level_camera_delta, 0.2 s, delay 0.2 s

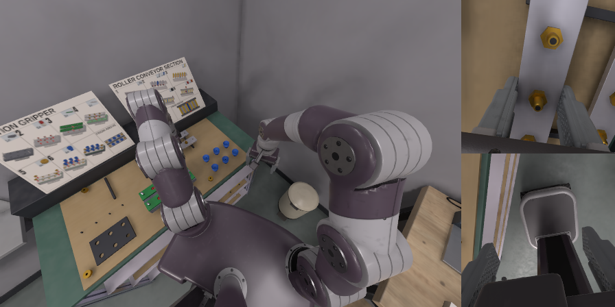R 125 569 316, 0 100 0, 92 0 -38, 94. L -305 722 515, 0 100 -1, -67 1 74, 43. Base. Camera 1631, 0 83 55, 100 0 0

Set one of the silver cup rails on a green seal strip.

R501500499500500500500 L508431434500500500490 B500500500
